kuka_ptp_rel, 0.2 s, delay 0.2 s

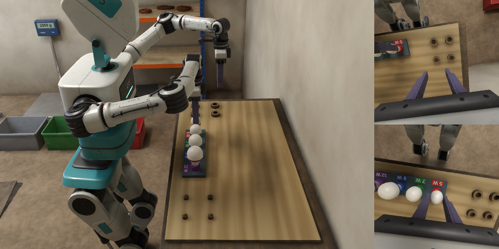R joints 100 -7 -91 79 -80 90 -97, 391 116 110, 1 0 -100, -6 100 0, 40. L joints 123 49 -113 88 -69 95 -141, 488 306 194, -1 1 -100, -6 100 1, 57. Torso joints 346. Base. Camera 518 -1183 900, -11 84 -53, 99 10 -4

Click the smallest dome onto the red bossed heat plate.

R: GRIP(72.0)
